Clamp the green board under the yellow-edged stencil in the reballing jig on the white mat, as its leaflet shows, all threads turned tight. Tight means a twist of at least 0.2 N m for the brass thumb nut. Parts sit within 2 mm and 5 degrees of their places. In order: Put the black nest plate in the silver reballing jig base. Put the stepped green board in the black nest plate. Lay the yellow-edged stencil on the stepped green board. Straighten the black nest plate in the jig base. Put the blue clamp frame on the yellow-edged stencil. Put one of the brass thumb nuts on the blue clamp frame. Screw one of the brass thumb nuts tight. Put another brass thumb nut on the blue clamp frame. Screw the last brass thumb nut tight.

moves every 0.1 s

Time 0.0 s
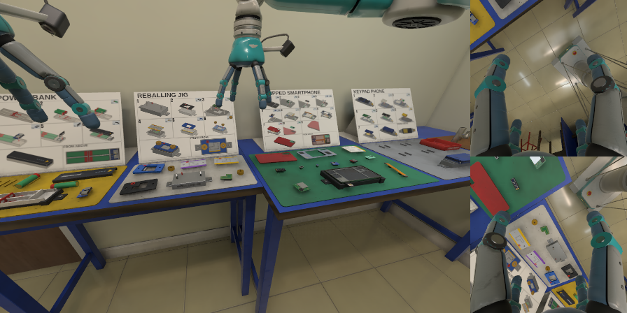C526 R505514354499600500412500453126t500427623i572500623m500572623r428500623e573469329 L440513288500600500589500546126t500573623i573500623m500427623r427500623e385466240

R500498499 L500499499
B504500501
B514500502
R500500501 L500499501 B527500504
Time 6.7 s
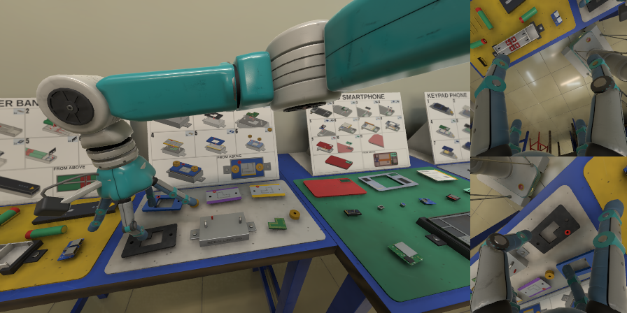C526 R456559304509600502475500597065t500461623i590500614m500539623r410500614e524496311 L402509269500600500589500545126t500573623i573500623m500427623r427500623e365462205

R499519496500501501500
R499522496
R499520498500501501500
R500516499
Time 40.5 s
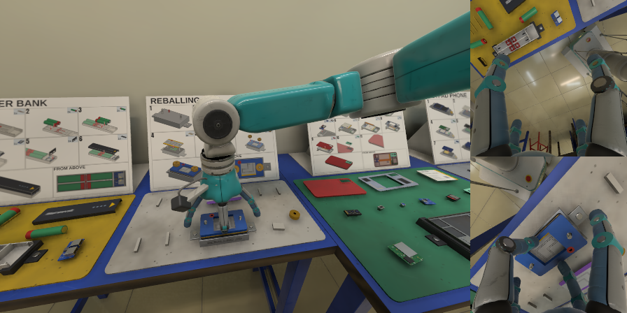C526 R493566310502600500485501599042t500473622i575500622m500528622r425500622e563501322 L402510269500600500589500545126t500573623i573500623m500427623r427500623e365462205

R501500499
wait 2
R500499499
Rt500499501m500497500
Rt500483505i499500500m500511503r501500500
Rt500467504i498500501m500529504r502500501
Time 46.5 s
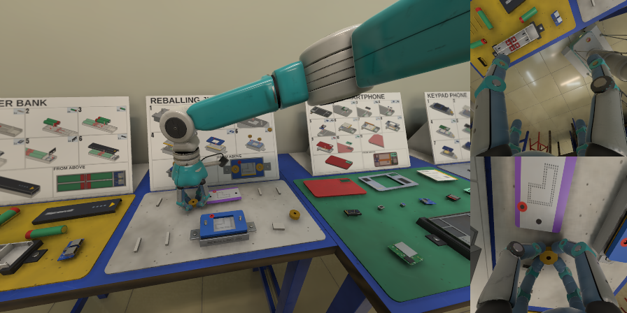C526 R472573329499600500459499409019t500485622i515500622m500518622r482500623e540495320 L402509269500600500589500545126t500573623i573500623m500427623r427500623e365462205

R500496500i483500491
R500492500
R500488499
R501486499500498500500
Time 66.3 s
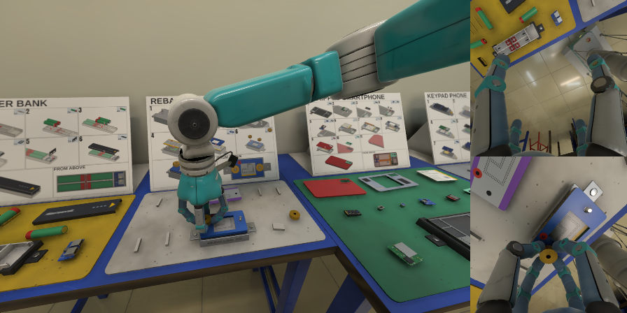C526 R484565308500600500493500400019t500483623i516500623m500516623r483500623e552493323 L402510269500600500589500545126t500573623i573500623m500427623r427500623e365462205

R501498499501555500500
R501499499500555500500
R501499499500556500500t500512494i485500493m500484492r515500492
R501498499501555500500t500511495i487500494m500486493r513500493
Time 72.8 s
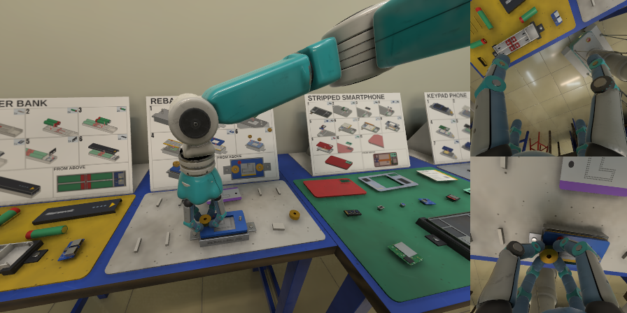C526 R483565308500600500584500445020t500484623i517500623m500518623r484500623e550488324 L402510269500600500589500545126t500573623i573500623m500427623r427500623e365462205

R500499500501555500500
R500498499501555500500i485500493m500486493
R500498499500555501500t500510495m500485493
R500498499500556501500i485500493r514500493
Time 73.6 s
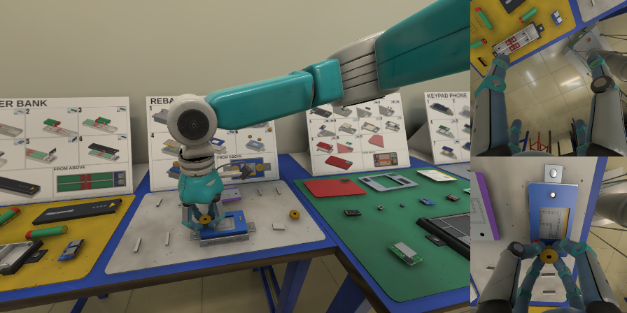C526 R483565308500600501445501417019t500484623i517500623m500517623r484500623e553497322 L402510269500600500589500545126t500573623i573500623m500427623r427500623e365462205

R500499499500555500500t500514492i480500489m500481490r518500490
R499498499501555500500
R499498499501556500500
R499498499500556501500
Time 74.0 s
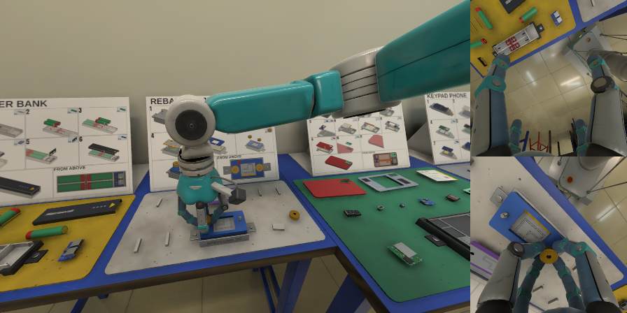C526 R483566308501600500400501497019t500484623i516500623m500516623r484500623e554502320 L402510269500600500589500545126t500573623i573500623m500427623r427500623e365462205

R499498499500555501500
R499498499501555500500
R499498499501555500500e501512495
R499498499501556500500
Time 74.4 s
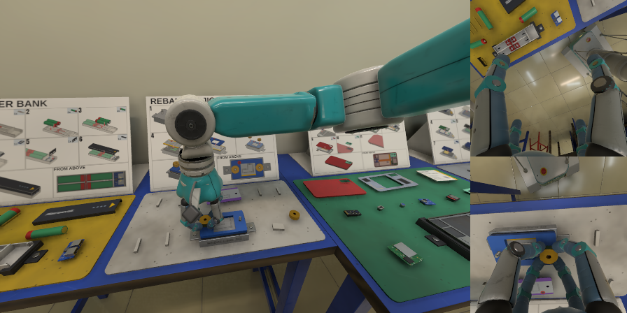C526 R483566308501600499424501564019t500484623i516500623m500516623r484500623e555508318 L402510269500600500589500545126t500573623i573500623m500427623r427500623e365462205

R499498499500556500500
R499498499500555501500
R499498499501555501500
R499498499501555500500
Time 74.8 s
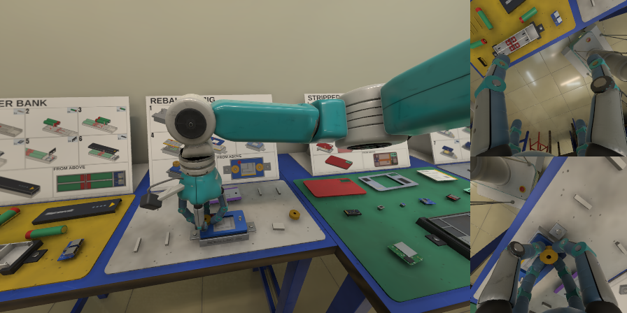C526 R483565308500600499508501600019t500484623i516500623m500516623r484500623e556515314 L402509269500600500589500545126t500573623i573500623m500427623r427500623e365462205

R499498499501556500500
R499498499501555500500e499515488
R499498499501551500500
R500498499500532500500
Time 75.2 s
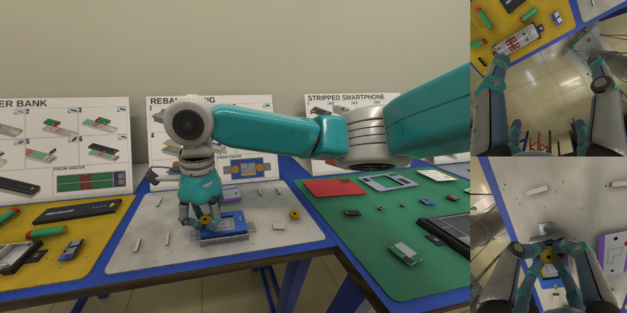C526 R483566308500600499578501562019t500485623i516500623m500517623r484500623e555522309 L401510269500600500589500545126t500573623i573500623m500427623r427500623e365462205

R500498499500512501500
hold
hold
R500498500500498500500t500511495i486500493m500485493r513500494
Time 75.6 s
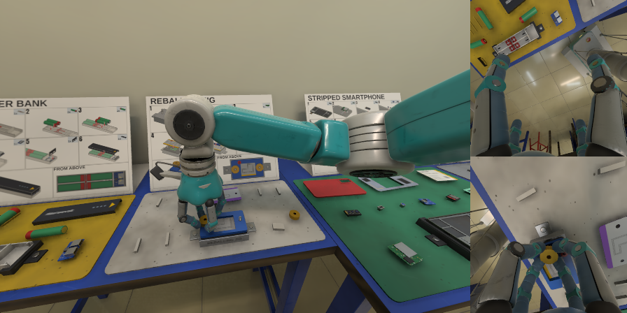C526 R483566308499600499584501554019t500485623i516500623m500517623r484500623e556523308 L402510269500600500589500545126t500573623i573500623m500427623r427500623e365462205

R500498500500496500500t500504498i495500498m500495498r505500498
R500498500500491500500t500499500i501500500m500501500r499500500
R500498499500483500500t500498500i502500500m500502500r498500500
R500498499500467500500t500497500i503500500m500503500r497500500
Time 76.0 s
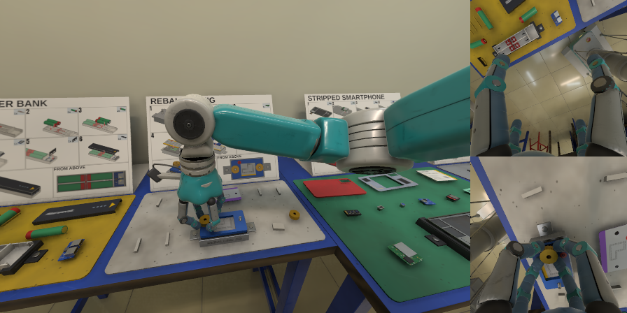C526 R483565308499600499578501562022t500483623i518500623m500518623r482500624e556522309 L402510269500600500589500545126t500573623i573500623m500427623r427500623e365462205

R501498500500452500500t500496500i504500500m500503500r497500500e501483514
R501499500500446500500m500503499r497500499
R501499499500446500500i502500500m500501500
R500498499500445500500t500499500m500501500r499500500
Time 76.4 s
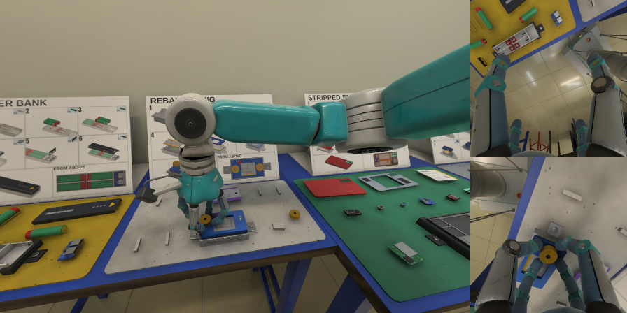C526 R483565308499600499519501598029t500479623i521500623m500522623r479500623e556514314 L402509269500600500589500545126t500573623i573500623m500427623r427500623e365462205

R500498499499445500500t500499500
R501499500499446499500
R501499500500446500500e497482509
R500498500500445500500i501500500
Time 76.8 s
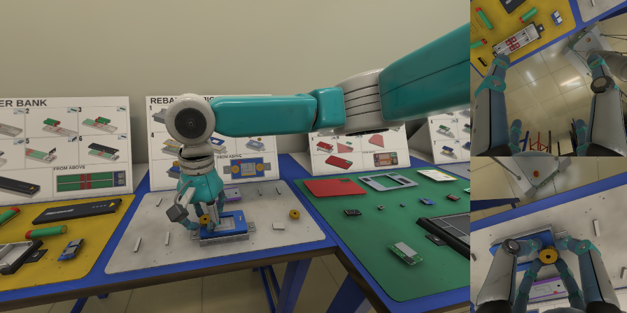C526 R483565308500600499440501580031t500478623i522500623m500522623r478500623e555507318 L402509269500600500589500545126t500573623i573500623m500427623r427500623e365462205

R500498499499445500500
R500499499499445500500
R500499500500445500500
R500498499500446500500
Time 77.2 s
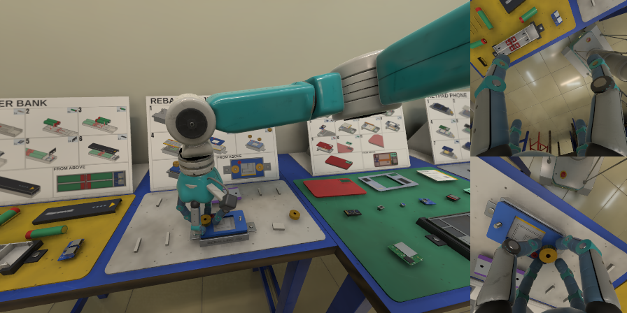C526 R483565308500600500400500498031t500478623i522500623m500522623r478500623e554501321 L402510269500600500589500545126t500573623i573500623m500427623r427500623e365462205

R501498499500446500500
R501498499500445500500
R500498499499445500500
R500499499499445500500
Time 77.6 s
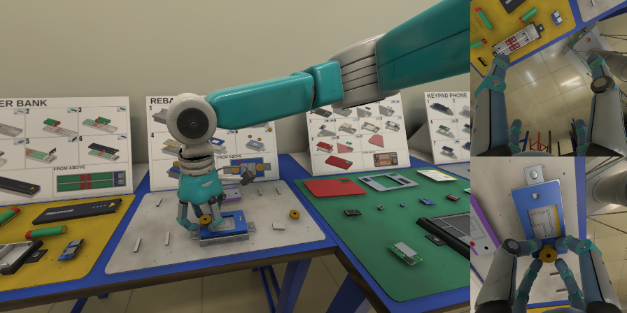C526 R483565308500600500434500425031t500478623i522500623m500522623r478500623e553496322 L402510269500600500589500545126t500573623i573500623m500427623r427500623e365462205

R500499500500445500500e496485504
R501499500500445500500
R500498499500445500500
R500498499500445500500
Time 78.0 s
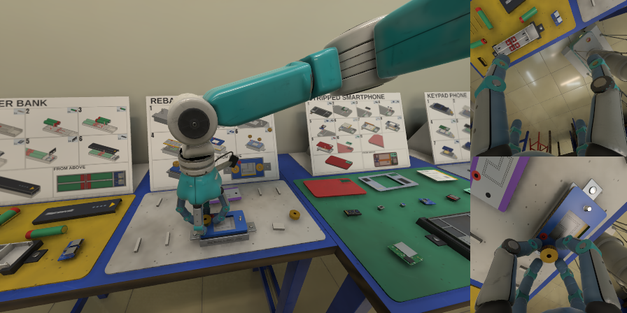C526 R483565308500600500501500400031t500478623i522500623m500522623r478500623e552491324 L402510269500600500589500545126t500573623i573500623m500427623r427500623e365462205

R501499500500445500500
R501499500500446500500
R500499499500446500500
R500498499500445500500
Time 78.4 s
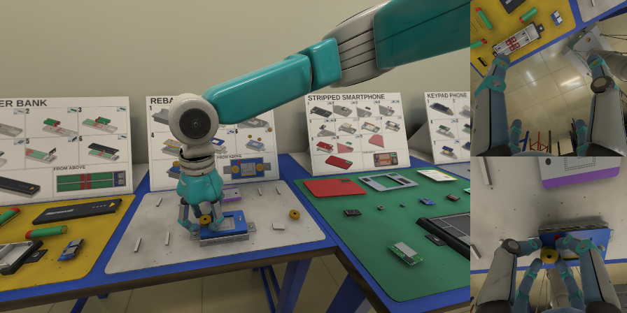C526 R483565308499600501581501441031t500478623i522500623m500522623r478500623e550487324 L402510269500600500589500545126t500573623i573500623m500427623r427500623e365462205

R500498499499449500500
R500498500499468500500
R500499500500489500500
R501499499
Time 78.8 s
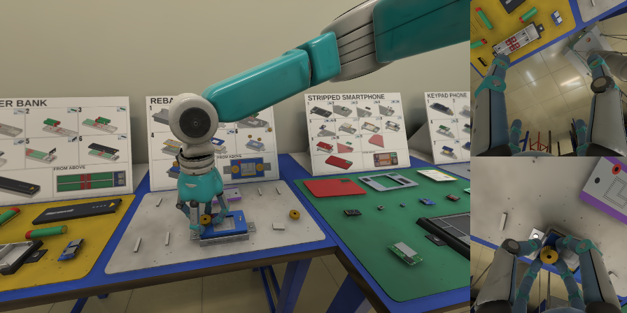C526 R483565308499600500599501487031t500478623i522500623m500522623r478500623e550485325 L402510269500600500589500545126t500573623i573500623m500427623r427500623e365462205

hold
Rt500505500i496500500m500496500r504500500
R501499499500501500500i495500500m500495500r505500500
R501499499500502500500t500505500i495500500m500495500r505500500
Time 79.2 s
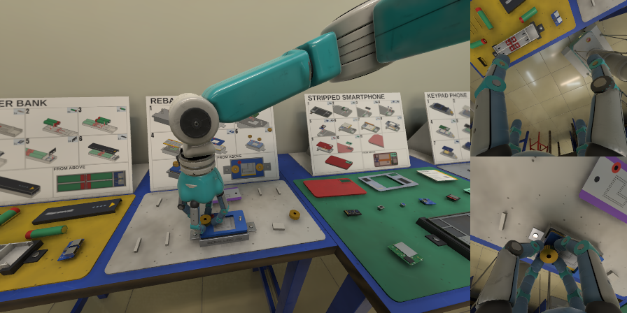C526 R483565308499600500599501486024t500482623i519500623m500519623r481500623e550485325 L402510269500600500589500545126t500573623i573500623m500427623r427500623e365462205

R501498499500505500500t500505500i495500500m500495500r505500500
R501498499500511500500t500501500i497500500m500499500r501500500
R501499499501529500500t500512494i484500492m500484492r516500492
R501499499501546500500t500522486i470500479m500470479r530500479e501505499
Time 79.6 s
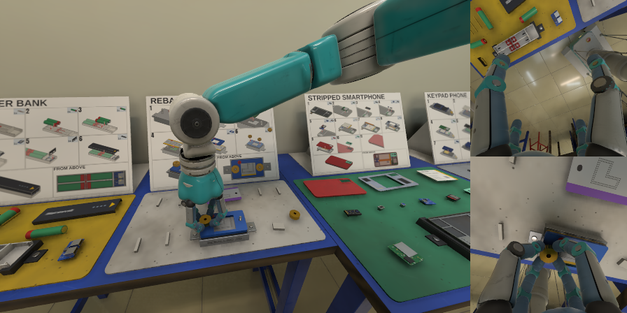C526 R484565308499600500589501455019t500484623i517500623m500516623r484500623e550486325 L402510269500600500589500545126t500573623i573500623m500427623r427500623e365462205

R501499499500553500500t500529478i463500468m500463468r538500468
R501498499500554500500t500528479i464500470m500464470r536500469
R501498499500555500500t500527480m500465471r536500470
R501498499501555500500i465500471
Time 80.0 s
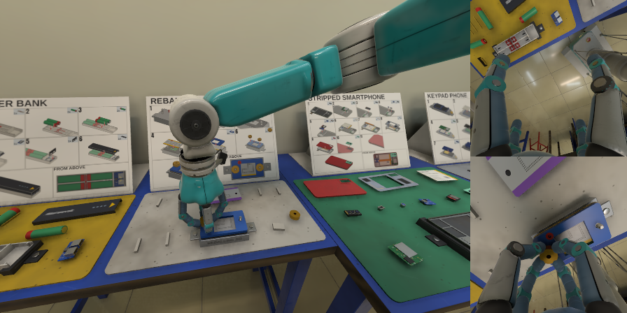C526 R484566308499600500527500404017t500485622i515500622m500516622r485500622e552490324 L402510269500600500589500545126t500573623i573500623m500427623r427500623e365462205

R501498499501555500500r536500471
R501498499500555500500
R501498499500555500500e502508498
R501498499500555500500
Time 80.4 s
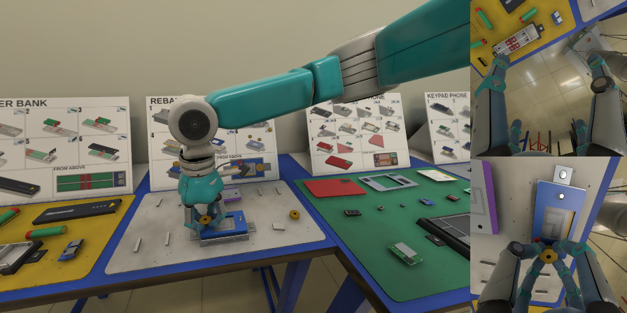C526 R484566308500600500447500415017t500485622i516500622m500516622r485500622e553495323 L402510269500600500589500545126t500573623i573500623m500427623r427500623e365462205

R501498499501554500500
R501498499501554500500
R501498499500555500500
R501498499500555500500
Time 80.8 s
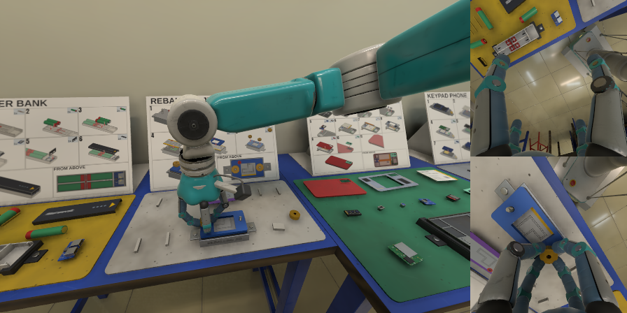C526 R484566308500600500404500472017t500485622i516500622m500516622r485500622e554500321 L402510269500600500589500545126t500573623i573500623m500427623r427500623e365462205

R501498499500555500500
R501498499500555500500
R501498499501555500500
R501498499501555500500e502511495
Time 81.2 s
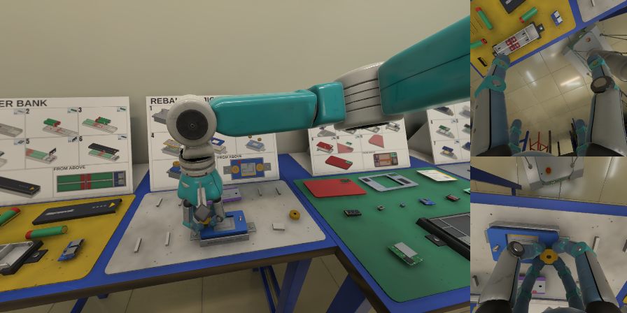C526 R484566308500600500421500561017t500485622i516500622m500516622r485500622e555506319 L402510269500600500589500545126t500573623i573500623m500427623r427500623e365462205

R501498499500554500500
R501498499500554500500
R501497499501555500500
R501497499501555500500
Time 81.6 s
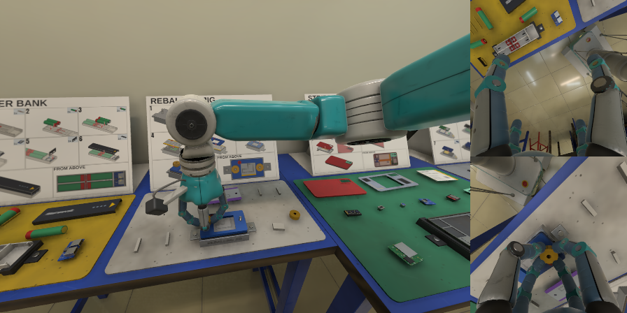C526 R484566308500600499491501600017t500485622i516500622m500516622r485500622e556512316 L401510269500600500589500545126t500573623i573500623m500427623r427500623e365462205

R501498499500555500500
R501498499500554500500
R501497499501549500500e500512491
R501497499501541500500
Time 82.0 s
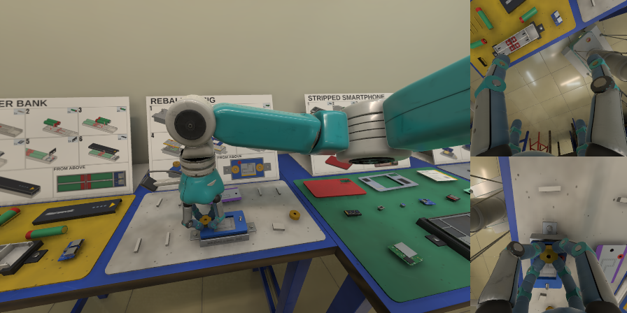C526 R484566308500600499562501578017t500485622i516500622m500516622r485500622e556519311 L401510269500600500589500545126t500573623i573500623m500427623r427500623e365462205

R501498499501532500500
R501497499500524500500
R501497499500513500500
hold
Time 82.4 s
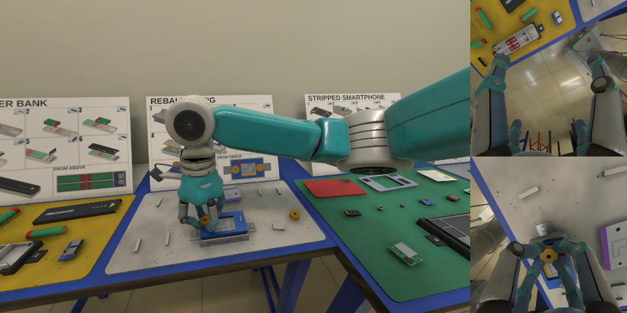C526 R484566308499600499582501558017t500485622i516500622m500516622r485500622e556522308 L402510269500600500589500545126t500573623i573500623m500427623r427500623e365462205

hold
Rt500521487i471500480m500471481r529500480
R501496499t500508496i489500495m500489495r511500495
Rt500499500i501500500m500501500r499500500
R501495499t500498500i501500500m500502500r498500500
R501490500t500497499i502500499m500503499r497500499
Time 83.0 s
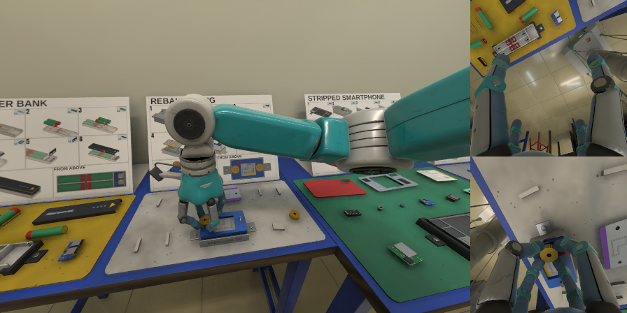C526 R484565308500600499582501557022t500482623i519500623m500518623r483500623e556522308 L402510269500600500589500545126t500573623i573500623m500427623r427500623e365462205

R501485500500498500500t500497499i502500499m500503499r496500499
R506482500500487500500t500493500i507500500m500507500r492500500
R514480502500474500500r493500501e514479518
R528484506500461500500m500505501r495500501e529470524
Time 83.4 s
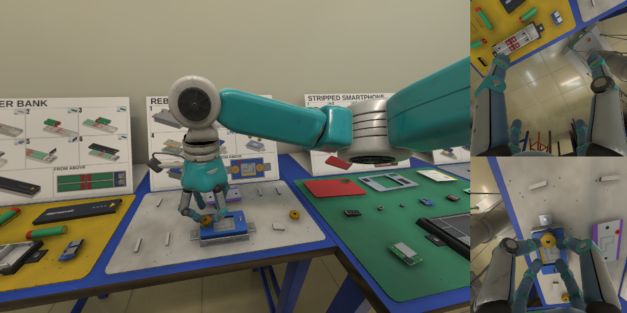C526 R487558308499600499569501573034t500476623i524500623m500523622r477500622e559517313 L402510269500600500589500545126t500573623i573500623m500427623r427500623e365462205

R540491508500452500500r497500501e541472519
R546495509499448500500
R547497509499447499500
R546499509499447499500
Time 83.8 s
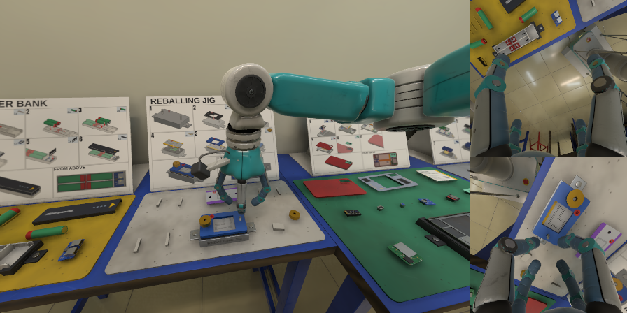C526 R503556312499600500509500600038t500474623i526500623m500525623r474500623e578506319 L401510269500600500589500545126t500573623i573500623m500427623r427500623e365462205

R546499509499448500500m500501500
R546499509499448500500
R545501508500447500500e543479491
R540505507500447500500e536483489
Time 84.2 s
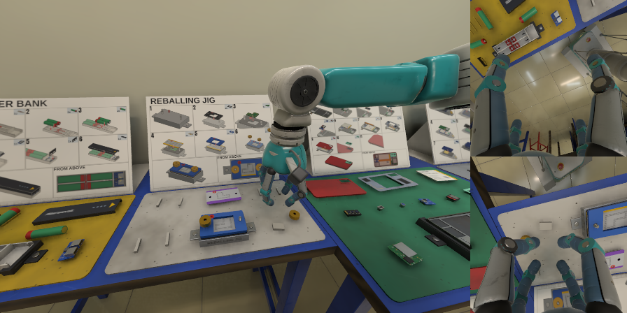C526 R523556316500600500435500576038t500474623i526500623m500526623r474500623e598496316 L402510269500600500589500545126t500573623i573500623m500427623r427500623e365462205

R533509507499447499500
R521511505499447499500
R511511502500449500500
R504509500500463500500
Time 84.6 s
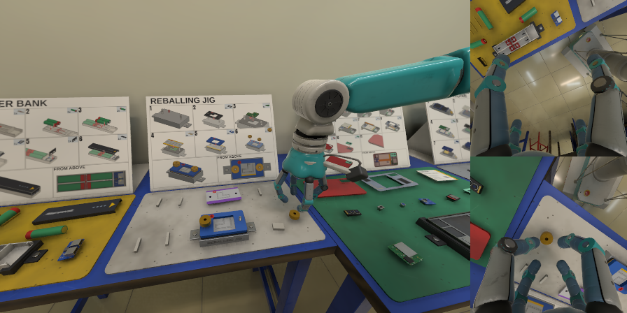C526 R536561319500600500400500497039t500474623i526500623m500526623r474500623e606491313 L401510269500600500589500545126t500573623i573500623m500427623r427500623e365462205

R501506500500480500500
R500503500500492500500
R500500499500498500500
R500499499
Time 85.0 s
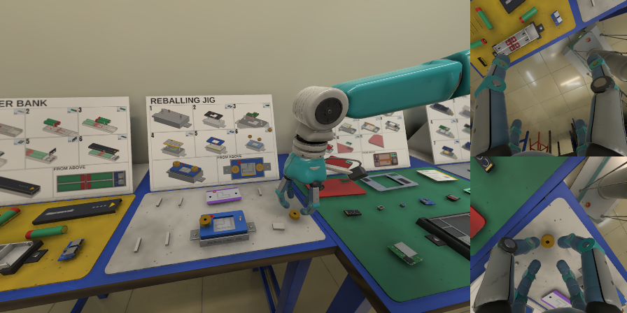C526 R536563319500600500402500479039t500474623i526500623m500526623r474500623e606491313 L402510269500600500589500545126t500573623i573500623m500427623r427500623e365462205

R500499499500500500500
R501500500
R501507500
R501514501
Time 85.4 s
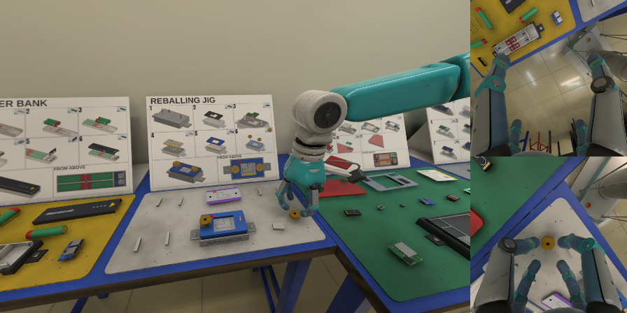C526 R536566319501600500402501478039t500474623i526500623m500526623r474500623e606492313 L402510269500600500589500545126t500573623i573500623m500427623r427500623e365462205

R500517501500500501500
R500516501
R501513499
R500509499
